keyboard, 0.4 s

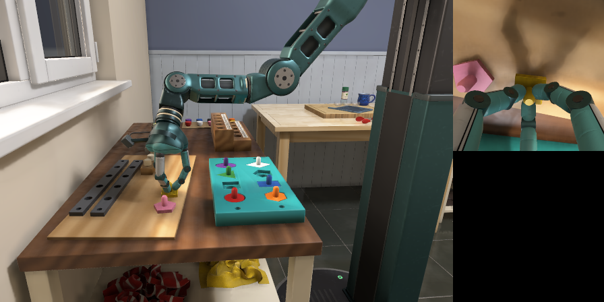R -141 320 712, 0 100 0, 26 0 97, 9, tips 0 -13 152, 12 7 152, -11 6 153. Base. Camera 1154, 0 31 95, 100 -1 0

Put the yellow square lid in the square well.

> d5 r20 w1 x9 thumb 0 -2 1 index 2 1 1 middle -3 2 2
